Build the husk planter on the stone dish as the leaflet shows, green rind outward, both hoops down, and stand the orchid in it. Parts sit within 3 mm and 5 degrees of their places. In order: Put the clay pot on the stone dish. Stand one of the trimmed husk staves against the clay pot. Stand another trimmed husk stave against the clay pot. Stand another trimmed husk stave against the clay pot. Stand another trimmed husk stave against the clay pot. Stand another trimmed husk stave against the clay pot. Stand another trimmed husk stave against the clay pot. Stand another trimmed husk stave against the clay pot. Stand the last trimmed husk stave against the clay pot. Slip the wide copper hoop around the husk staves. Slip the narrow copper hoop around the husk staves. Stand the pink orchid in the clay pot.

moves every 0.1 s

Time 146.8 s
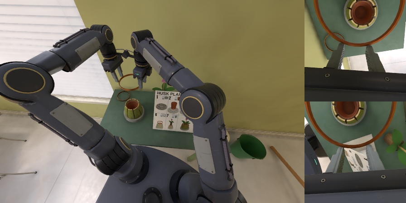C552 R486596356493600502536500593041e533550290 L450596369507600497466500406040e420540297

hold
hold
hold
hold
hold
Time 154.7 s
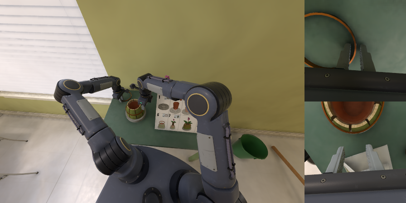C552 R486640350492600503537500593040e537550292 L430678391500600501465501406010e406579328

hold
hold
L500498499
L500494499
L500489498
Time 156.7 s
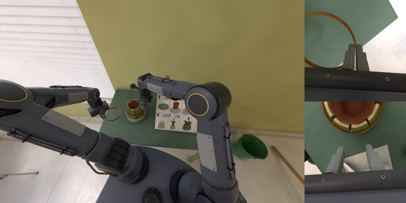C552 R486640350492600503537500593040e537550292 L415656333496600492420492440003e409542284

L522528465505518497500
L521531473506515497500
L517531480505512497500
L511528488503507498500e478520509
L506525494502503499500
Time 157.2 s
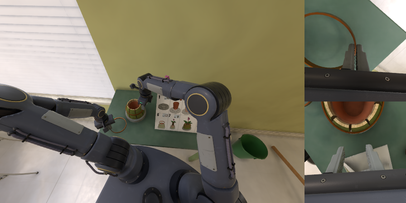C552 R486640350492600503537500593040e536550292 L423672323500600500409500458003e405546285

L502520498
L501514499500500500500
L500508499
L500504499
hold
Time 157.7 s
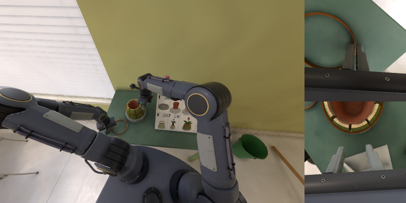C552 R486640350492600503537500593040e537550292 L423678322500600500409500459003e399553289

hold
hold
L501499499500500500517
hold
hold
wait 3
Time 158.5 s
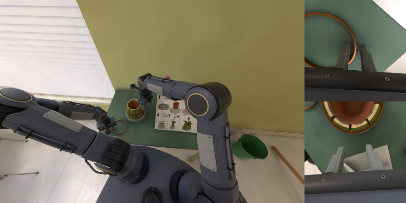C552 R486640350492600503537500593040e537550292 L424678323500600500409500459020e399553289

R500499497 L500497499
R497499493 L500493499
R492499486 L500487499500499500500
R486499477 L500480500500497500500
R481499469 L499473503500493500520
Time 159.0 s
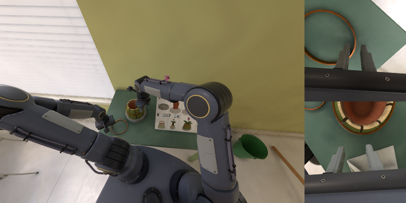C552 R482640343492600503537500593040e535549290 L423672323500600500410500456020e403548286

R475499464500499500500 L497469506500488499500
R471501465 L495471511499482498500
R468504471 L493476517499476497500
R468512478 L493486521498472497500
R471521485 L492497521498471497500
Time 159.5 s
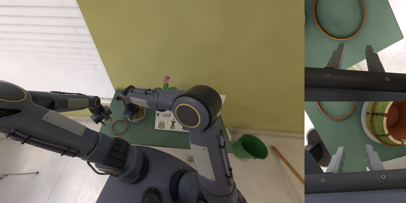C552 R466644329492600503536500593040e526547285 L420660331504600498434501425040e411541283

R475531487 L494506517498472497500
R480539487501499500500 L496512510498476498500e483517510
R484541485 L499513505498481499500
R488536487 L500511501499488499500
R491527490 L501506500499494500500
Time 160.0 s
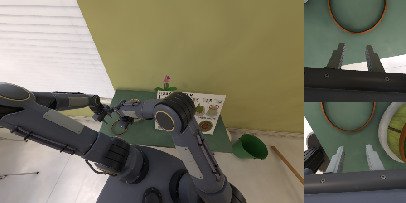C552 R457663323492600503535500594040e514556286 L419666335508600497463500407040e404547287

R494518493 L500502499500498500500
R497509495 L500500499
R499503497
hold
hold
hold
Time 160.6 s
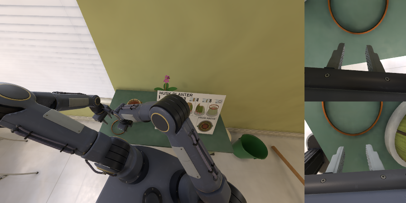C552 R455667322492600503535500594040e511559287 L419666336508600497464500407040e404548288

R500503500 L501503499
R499507500 L502508498500499500500
R498514500499500500500 L503514498
R497518500 L504518498
R497519500 L504519498
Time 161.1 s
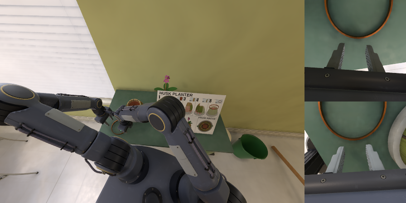C552 R454673322492600502535501594040e509562289 L420673335508600497465500406040e401551291

R498516500 L503516498
R497511500 L504511497
R496506501 L505506497
R496502501 L506502497
R496500501 L505500498
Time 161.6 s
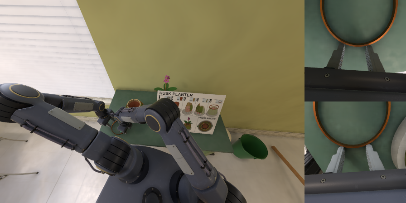C552 R452678323492600502535501594040e507567290 L421678334508600497465500406040e399555295

R496499500 L504499498
R495499500 L505499497
hold
L505499497
R496496500 L505496497
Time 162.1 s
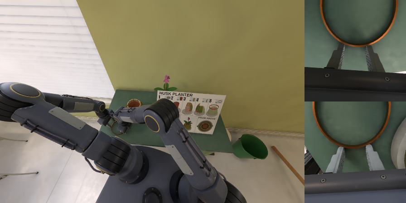C552 R452678323494600502536500593040e506568290 L421677334507600498465500406040e400554295

R496491500 L505492497
R496482501 L506484498
R497474502 L506476499
R499464503 L508466501
R501457505 L510459502
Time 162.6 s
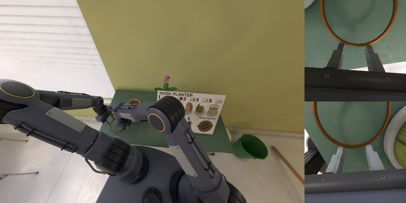C552 R453666324494600502535500593040e509562288 L422666335507600498465500406040e405547290

R503452506 L512454504
R504450508 L513453505e528475483
R505451509 L514453506
R506452510 L515455508
R510459514 L519462512
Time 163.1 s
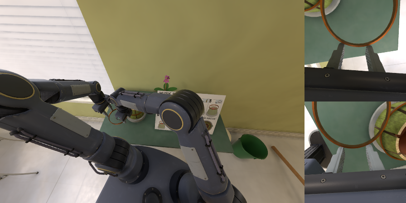C552 R458643329493600502536500593041e518552285 L427643340506600498465500406040e422534282

R515469519 L524471517
R521480526 L530481524
R526488531 L535489529
R529494534 L538496532
R529498534 L538499531
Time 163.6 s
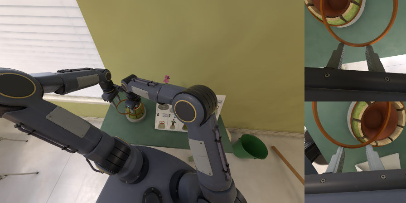C552 R471636343494600502535500593041e527551289 L441636354506600497465500406040e416539289

R527501530 L535503528
R521504525 L530506522
R513507517 L522508515e491520526
R506508510e501506505 L515508508
R500507504 L510507502
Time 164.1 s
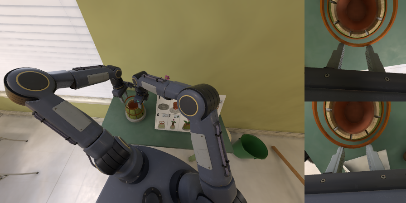C552 R481640352494600502535501594041e532554294 L450640364506600497465500406040e411548303

R497504501 L506505499
hold
R496499499
hold
hold
R497499499 L505500497
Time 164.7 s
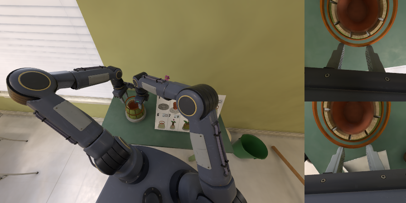C552 R481641353494600502535500594041e531555294 L450641364507600497465500406040e410549304

R497502499 L505503497
R496506499 L505507497
R496510499 L505511497
R496512499 L505513497
R496511499 L505512497
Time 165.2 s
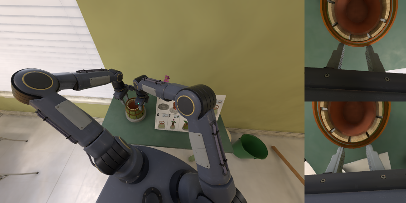C552 R481646352494600502535501594041e531556295 L450646364507600497465500406040e410551306

R496509499 L505509497
R496505499 L505506497
R497503499 L505504497
hold
hold
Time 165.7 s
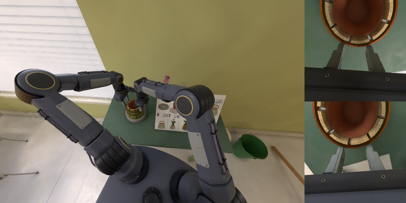C552 R481649352493600502535500594041e531557296 L450649364507600497465500406040e409553307

hold
L504499498
R499499499 L503499499
R501499498 L501499499
R505498497 L498499500
R507494496 L495496501
R509490495 L493491502
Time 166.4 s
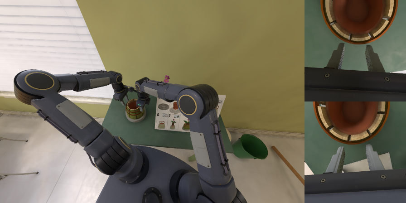C552 R483648351492600503535500594040e532556296 L449649364508600497465500406040e408553307

R509483491 L495480501
R510478487 L498470499500500500510
R513478476 L502459498
R517481466 L504452497e510483483
R521487456 L508448496e511483483
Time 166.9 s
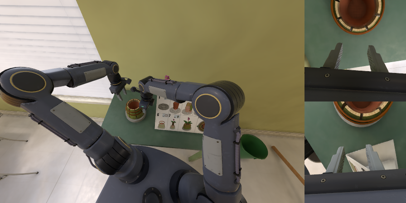C552 R489639340492600503535500594040e539546288 L449630364508600497465500406050e412546300

R524491450 L511447495499500499500
R528494450500501500500 L518454492498499494500
R531495453499503500500 L526464489497499489500
R537496458499506499500 L537476486495498482500
R543498465498510498500 L545487483493498477500
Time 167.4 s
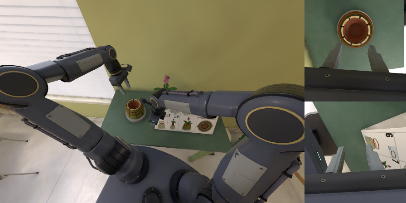C552 R505636317492600503541500591040e552533271 L462611360527596492467502406050e417540293

R549499472498513498500 L551493481491497473500e486511504
R553499477498515497500 L552495481491497472500
R555499481498516497500 L552496483491497472500
R555500485498515497500 L550497488491498474500
R557500492498511498500 L545501501493498479500
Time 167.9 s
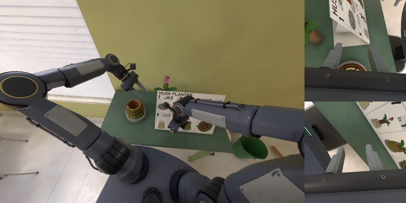C552 R532636307497600501563501577040e565528256 L488609353567571480472500404050e408547298

R555500500499507498500 L537505515495499485500
R556499507500504499500 L532510529497499491500
R555500512 L527513540
R550500513 L525515545
R542499511 L524515546
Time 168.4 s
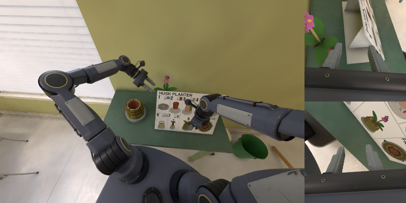C552 R559636312497600501567501574040e575529251 L502616370575563478472499404050e409563320

R530499507 L523516547
R520499504 L523516547
R510500501 L521514543
R503499500 L517511535
L512508525
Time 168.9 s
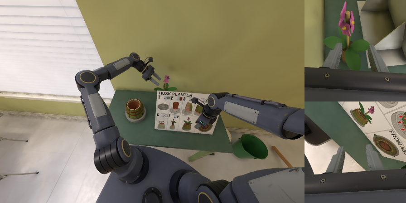C552 R566636313498600501567501574040e577529251 L513623392575563478472499404050e424576339

L507505515
L503501506
hold
L500499499
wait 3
R500500499
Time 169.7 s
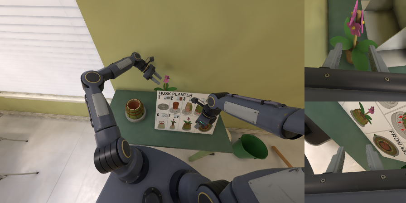C552 R566636313498600501567501574040e577529251 L514624395574563479473500404050e428579342

R499500500
hold
hold
hold
L503501498
L505504498
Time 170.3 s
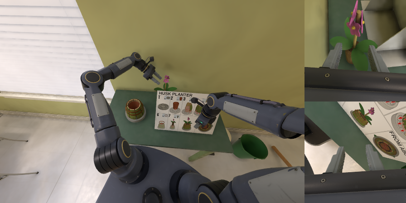C552 R566636314498600501567501574040e577529252 L514624395575563479473500404050e428579342

L510508496
L514512495500501501500
L518516493
L520518493
L519516494
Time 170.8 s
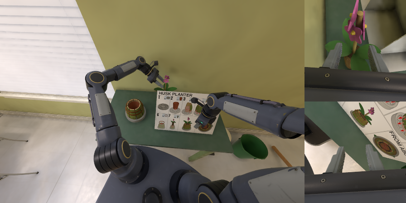C552 R566636314498600501567501574040e577529252 L522631393574564478472499404050e431581344

L517513494
L512509496
L507505497501499500460
L503502498501500500460
L501500498500500500460
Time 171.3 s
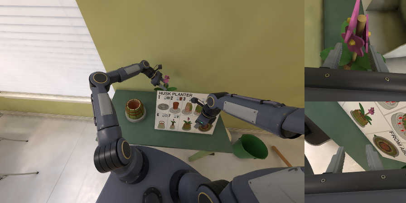C552 R566636314498600501567501574040e577529252 L527636391574564479472500404050e433583346

L500499499
hold
L500499499500500500470
hold
hold
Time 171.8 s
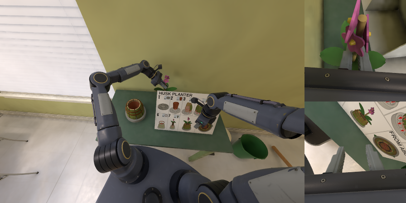C552 R566636314498600501567501574040e577529252 L527636391574564478472500404010e433583346

hold
hold
L500498499
L500495499
L500489499500500500497
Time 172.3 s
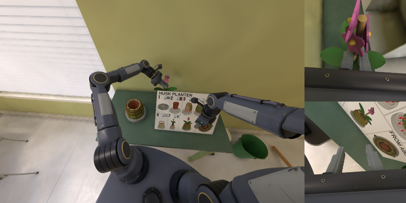C552 R566636314498600501567501574040e577530251 L527635391574564478472500404007e433583346

L498480498
L494472498e496489494
L484465499501499500500e491485491
L475463499501497501500e485481486
L466463499500492502500
